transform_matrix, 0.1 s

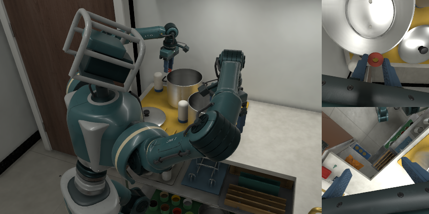R 327 -257 353, 0 0 -100, 0 100 0, 110. L 523 378 206, -5 9 -100, -92 -40 1, 32. Base. Camera -238 -811 951, 42 71 -57, 84 -53 -4
right matrix: -1.000 0.000 0.001 0.327 0.000 1.000 0.000 -0.257 -0.001 0.000 -1.000 0.353; gripper: 0.110
left matrix: 0.399 -0.916 -0.049 0.523 -0.912 -0.402 0.086 0.378 -0.099 0.011 -0.995 0.206; gripper: 0.032
base: 0.000 0.000 0.000

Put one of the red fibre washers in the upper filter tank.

right matrix: -1.000 0.000 0.000 0.327 0.000 1.000 0.001 -0.257 0.000 0.001 -1.000 0.353
left matrix: 0.530 -0.846 -0.055 0.556 -0.842 -0.533 0.083 0.365 -0.100 0.002 -0.995 0.204; gripper: 0.025
